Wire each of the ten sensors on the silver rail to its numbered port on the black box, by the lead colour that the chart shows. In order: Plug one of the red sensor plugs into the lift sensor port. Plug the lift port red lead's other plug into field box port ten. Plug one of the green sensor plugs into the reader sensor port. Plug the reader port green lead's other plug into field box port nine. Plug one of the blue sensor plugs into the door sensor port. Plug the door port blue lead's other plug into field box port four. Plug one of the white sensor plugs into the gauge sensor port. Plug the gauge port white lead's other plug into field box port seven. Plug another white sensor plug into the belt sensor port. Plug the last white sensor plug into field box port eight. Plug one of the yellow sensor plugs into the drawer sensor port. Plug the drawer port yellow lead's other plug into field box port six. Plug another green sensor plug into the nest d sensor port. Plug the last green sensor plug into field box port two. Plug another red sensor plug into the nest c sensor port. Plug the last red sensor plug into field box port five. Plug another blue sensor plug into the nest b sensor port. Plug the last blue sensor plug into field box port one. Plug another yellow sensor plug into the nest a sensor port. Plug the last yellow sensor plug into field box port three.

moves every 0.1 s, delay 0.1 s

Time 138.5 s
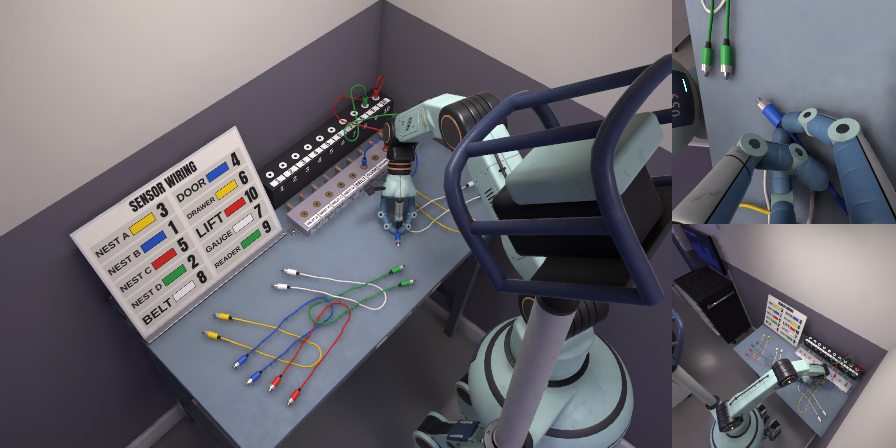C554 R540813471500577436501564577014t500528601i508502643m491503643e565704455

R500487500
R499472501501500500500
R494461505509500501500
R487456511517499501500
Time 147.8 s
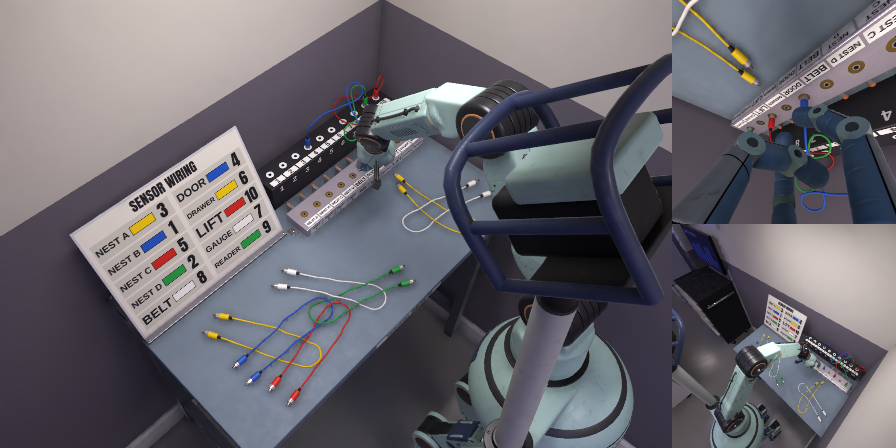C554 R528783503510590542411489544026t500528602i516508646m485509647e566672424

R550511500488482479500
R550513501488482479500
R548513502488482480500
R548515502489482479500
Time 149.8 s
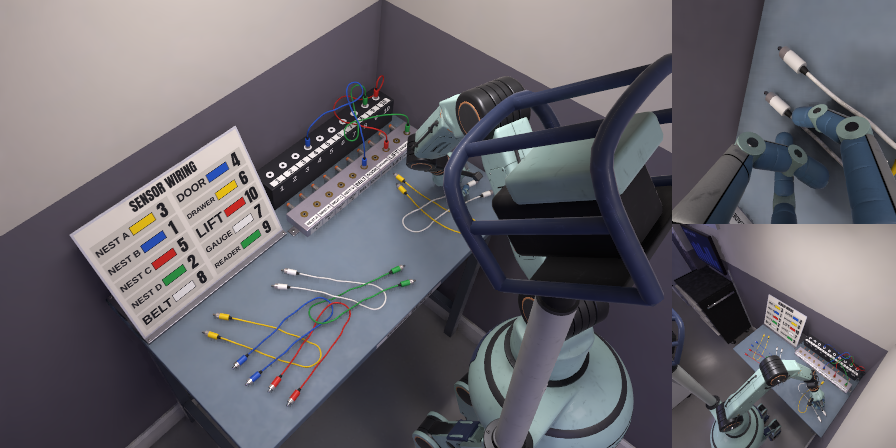C554 R586807509556577532433564462026t500528602i516508646m485509647e570687445

R506509503
R504508503
R502507502
R501507500
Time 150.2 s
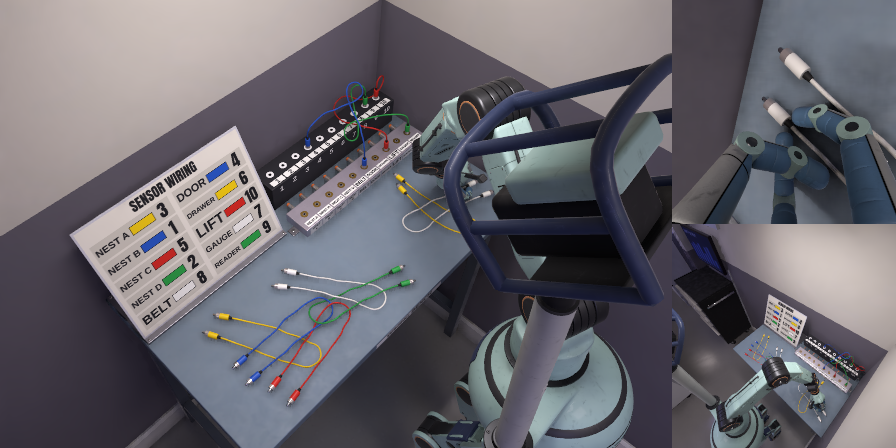C554 R589811510555577533434564461026t500528602i516508646m485509647e571689447

R501507500i499501501
R501506500i500505502m499505502
Ri500509504m498510504
Ri501514504m498514504
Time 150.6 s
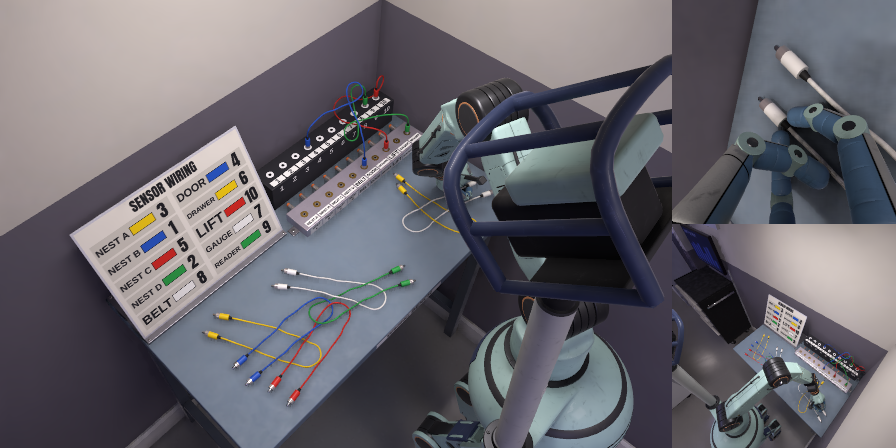C554 R589813510555577533434564461022t500528602i514504645m486504645e570690448

Ri501517504m498518504
Rt500500499i489505500m511505500
R501506501i481494490m519495490
Rt500500499
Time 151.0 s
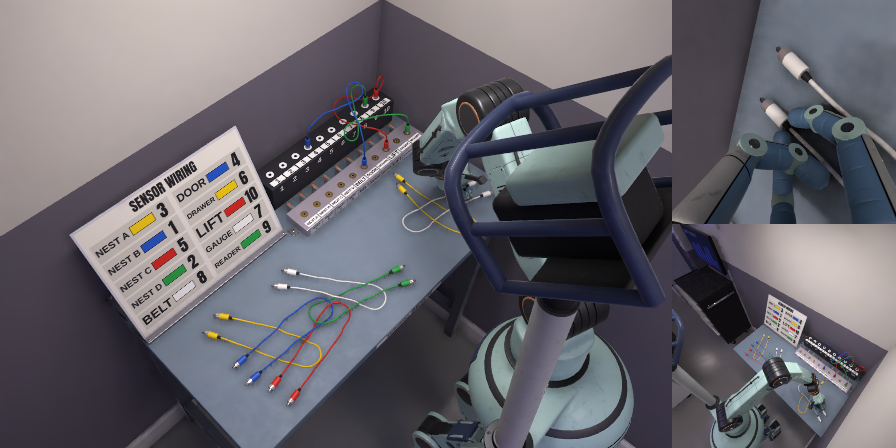C554 R589812510555577533434564461021t500528602i512506646m487506646e571690448

Ri489498493m511498493
Ri490502495m510502496
Rt500500501
Rm509503497
hold
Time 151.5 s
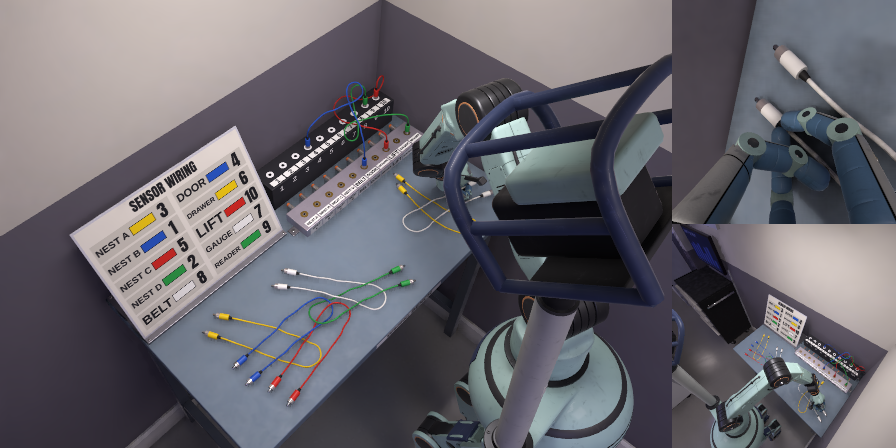C554 R589813510555577533434564461014t500528601i508501643m491501643e570690448

hold
hold
hold
R498490497
R495477494
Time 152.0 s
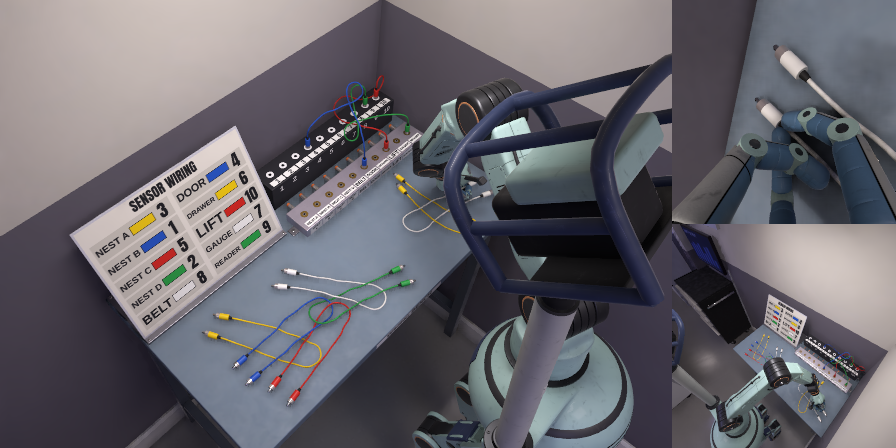C554 R589813510555577533434564461014t500528602i508501643m491502643e571690448

R493467493t500500499i488498493m511499494
R492462492500499499500i486496492m513497493
R491455491501498498500t500500501i485496491m515496492
R490449489502496497500i484496490m515496491
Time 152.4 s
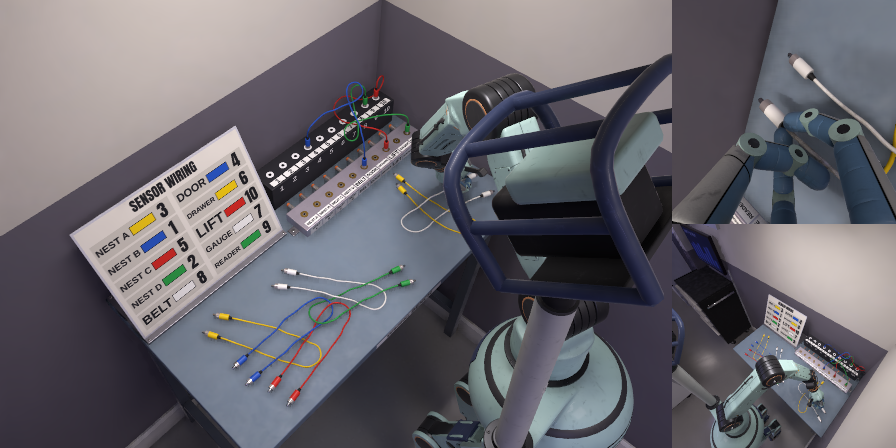C554 R587800507555577534434564461015t500528601i508503643m492504643e572681440

R488445487504494496500m516497490
R487444486505493496500i483496490m516497490
R486442485505492495500
R485443484505492494500
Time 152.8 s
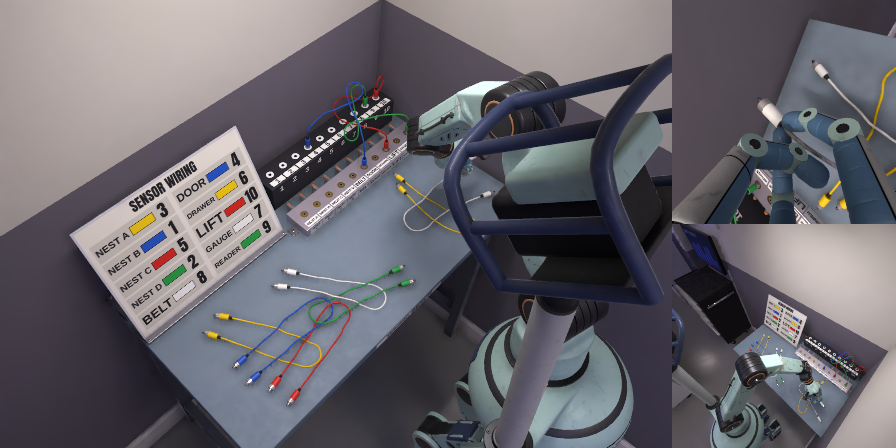C554 R581776502555572543441570459014t500528603i508502643m492502643e576667423

R484443483506492493500
R484443483506491493500
R485444484506491494500
R486442485506491494500
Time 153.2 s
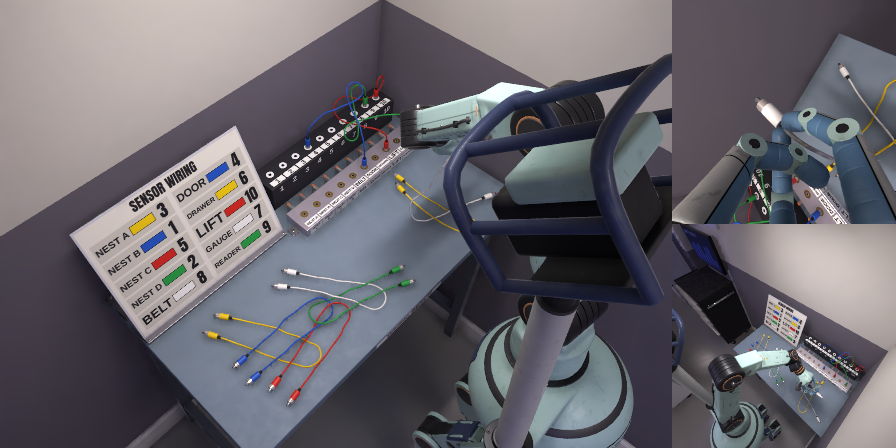C554 R574750495554562556453578458014t500528603i508502643m492502643e583658406

R487442487506491494500
R488442489506491494500
R490442490506491494500
R492440491507491494500
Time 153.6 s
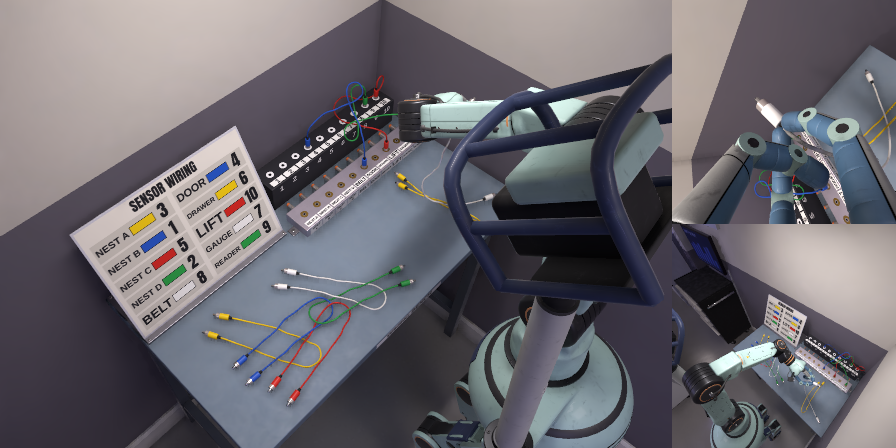C554 R569724489550552569466585460014t500528603i508502643m492502643e593653391

R493440493506492494500
R493440494505492494500
R492439495505494496500
R491439495504496497500
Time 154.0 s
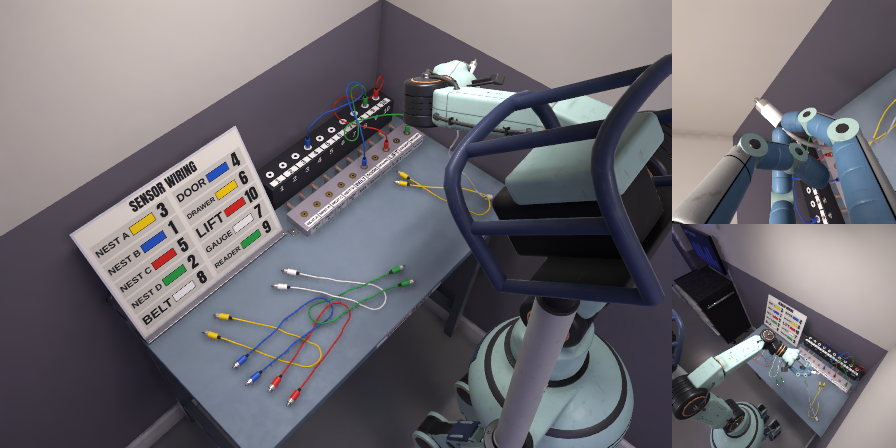C554 R565697485544542579479591464014t500528603i508502643m492502642e604651382

R488441494503497498500
R484444492502497498500
R482453491502497498500
R480462491502498498500
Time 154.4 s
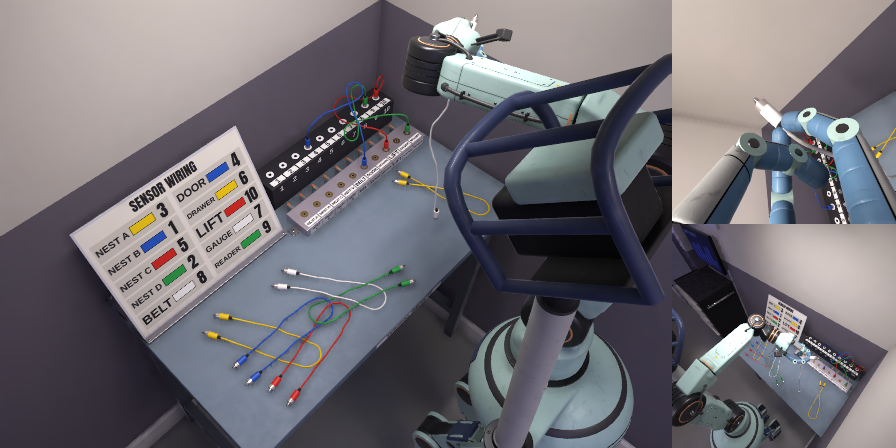C554 R560671482541537583483593467014t500528603i508502643m492502642e607651381

R479471491
R479478490
R479487490
R480493490
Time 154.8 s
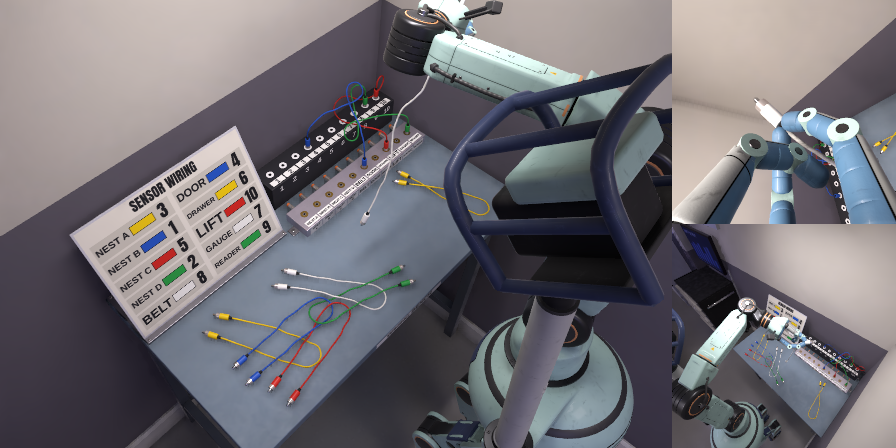C554 R552657477540536584485593468014t500528603i508502643m492502642e602652385

R480497490
R480500490
R481501490
R483500491
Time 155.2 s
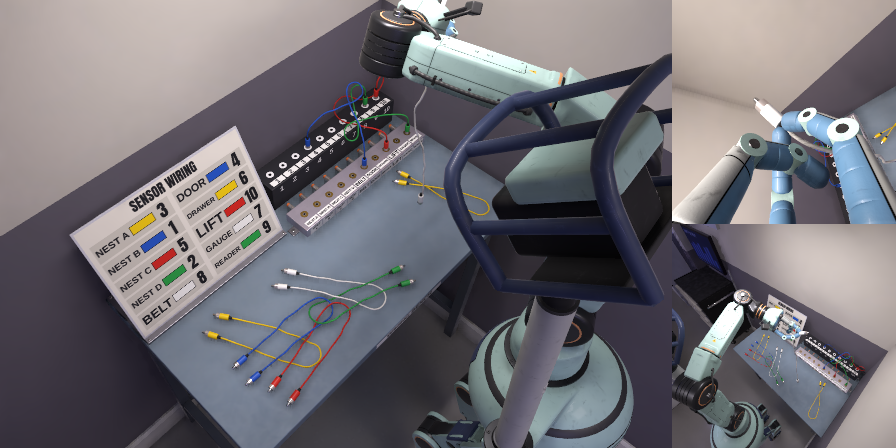C554 R543655473540535584485594468014t500528603i508502643m492502642e596652388

R490500495
hold
R500500500
hold
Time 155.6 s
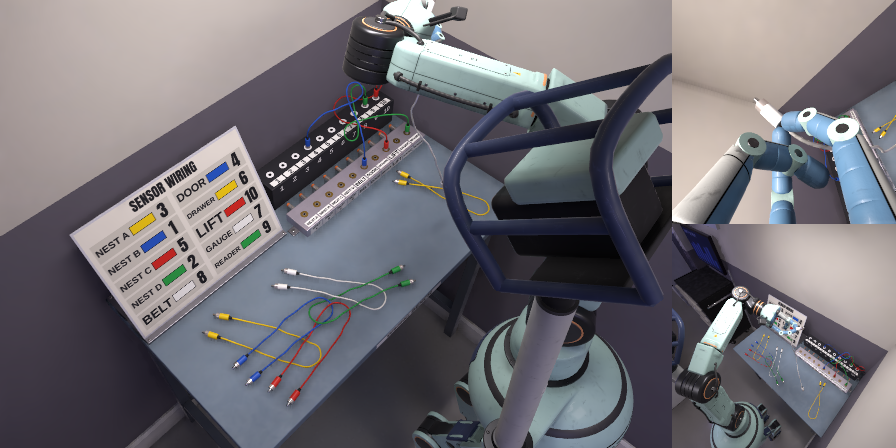C554 R538655470540535585485594468014t500528603i508502643m492502642e593653389

hold
hold
hold
hold
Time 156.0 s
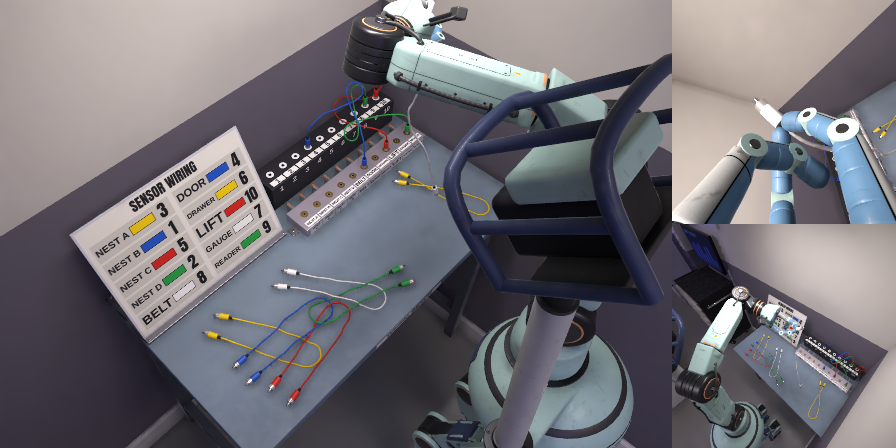C554 R538655470540535585485594468014t500528603i508502643m492502642e593653389

hold
hold
hold
hold
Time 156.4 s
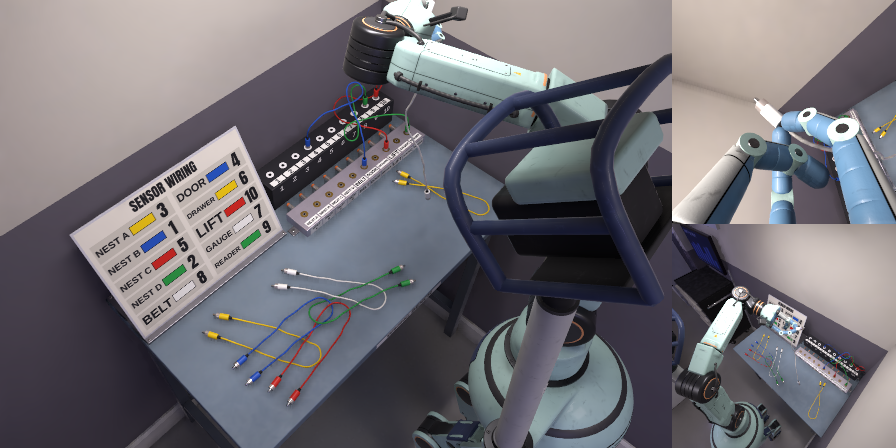C554 R538655470540535585485594468014t500528603i508502643m492502642e593653389

hold
hold
hold
hold
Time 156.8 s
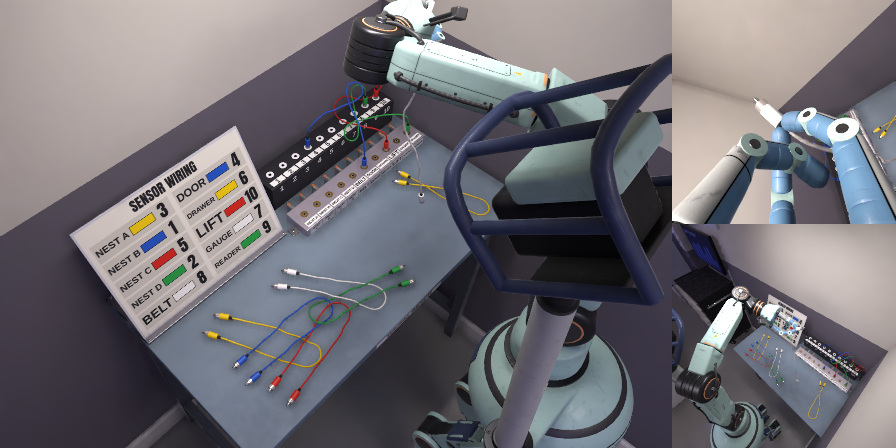C554 R538655470540535585485594468014t500528603i508502643m492502642e593653389

hold
hold
hold
hold
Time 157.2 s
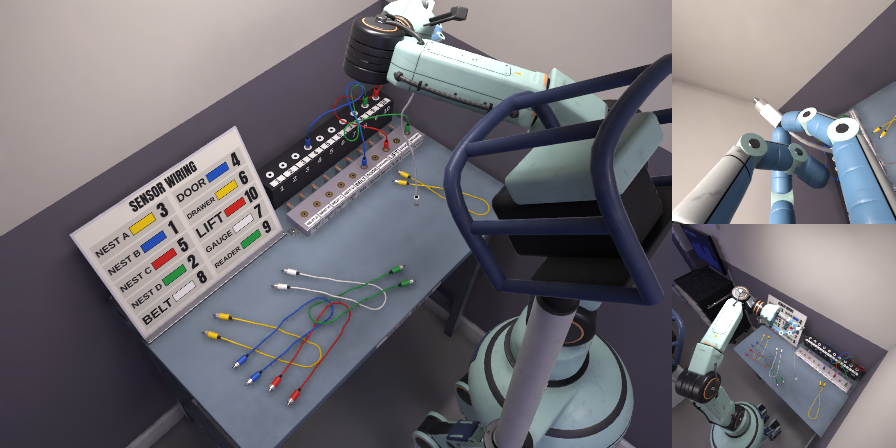C554 R538655470540535585485594468014t500528603i508502643m492502642e593653389

hold
hold
hold
hold
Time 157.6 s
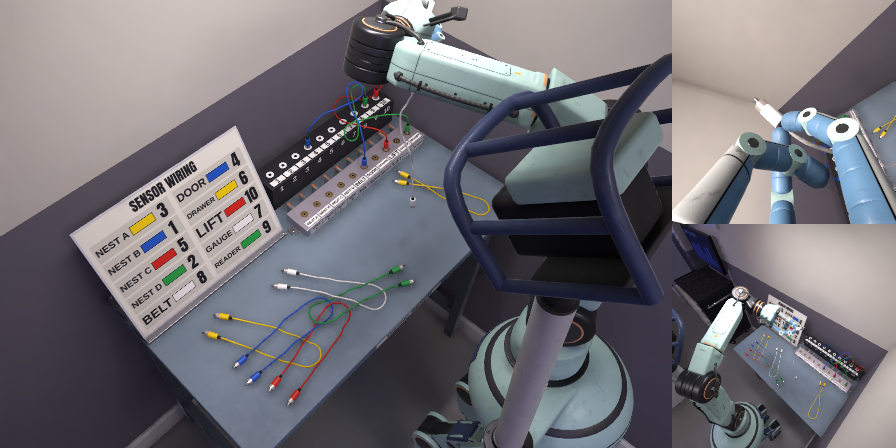C554 R538655470540535585485594468014t500528603i508502643m492502642e593653389

hold
hold
hold
hold
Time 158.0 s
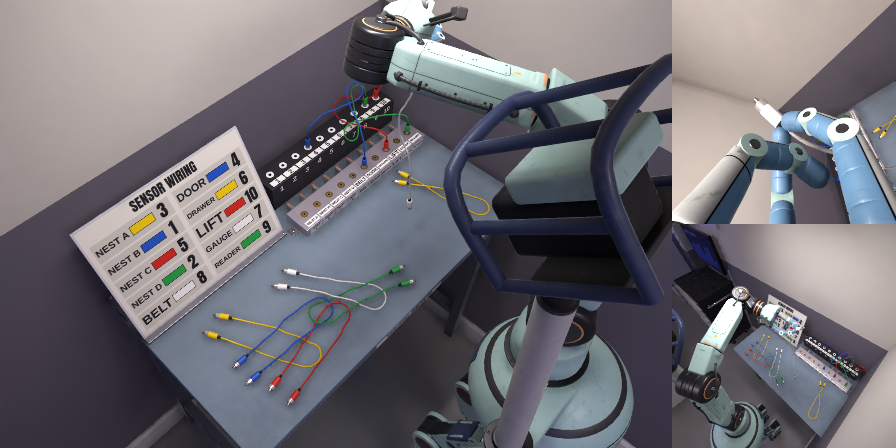C554 R538655470540535585485594468014t500528603i508502643m492502642e593653389

hold
hold
hold
hold
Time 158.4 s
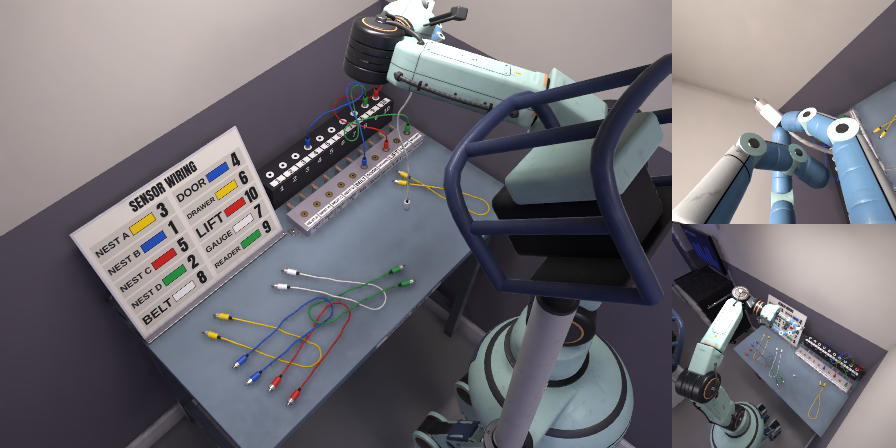C554 R538655470540535585485594468014t500528603i508502643m492502642e593653389

hold
hold
hold
hold
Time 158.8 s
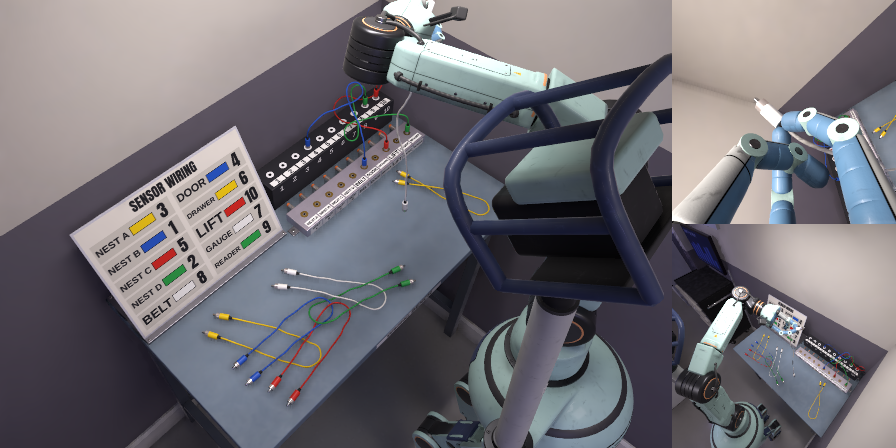C554 R538655470540535585485594468014t500528603i508502643m492502642e593653389

hold
hold
hold
hold
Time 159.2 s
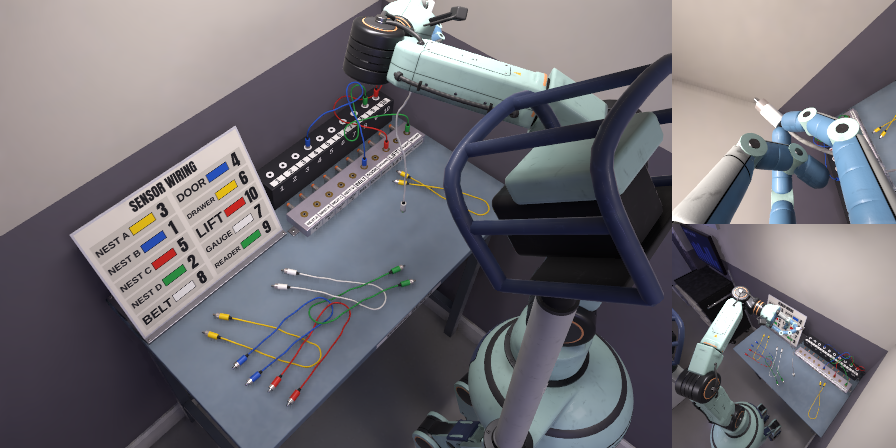C554 R538655470540535585485594468014t500528603i508502643m492502642e593653389

hold
hold
hold
hold
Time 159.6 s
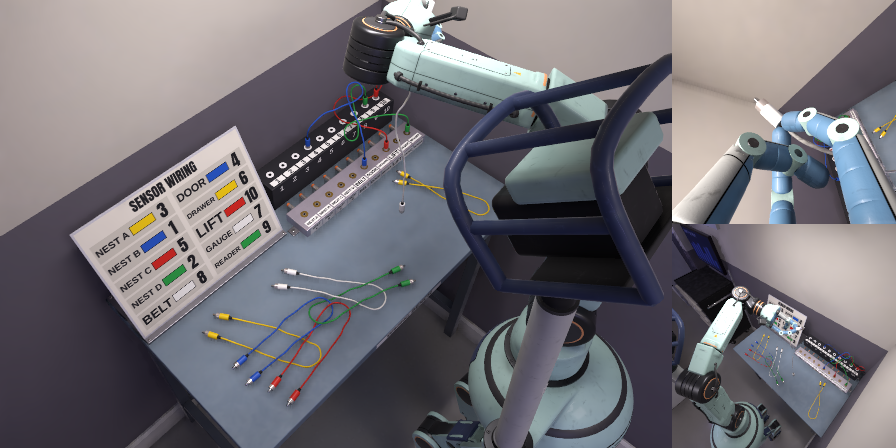C554 R538655470540535585485594468014t500528603i508502643m492502642e593653389

hold
hold
hold
hold
